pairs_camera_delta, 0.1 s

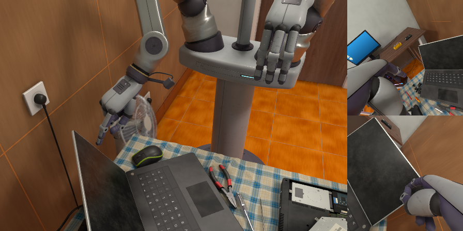R -154 38 800, -14 77 63, -72 35 -59, 0, tips 36 86 104, 29 124 133, 5 28 83, -11 24 77. L 206 -114 602, 2 80 60, 44 -55 71, 106, tips 17 12 136, 28 -115 137, 5 -116 138, -18 -116 134. Camera 703, -2 -80 -60

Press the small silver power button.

R: position x=+13 y=+8 z=+17 thumb thumb_x=+0 thumb_y=+0 thumb_z=+0 index index_x=+0 index_y=+1 index_z=+0 middle middle_x=+0 middle_y=-1 middle_z=+0 ring ring_x=+0 ring_y=+0 ring_z=+0 | L: position x=+0 y=+0 z=+0
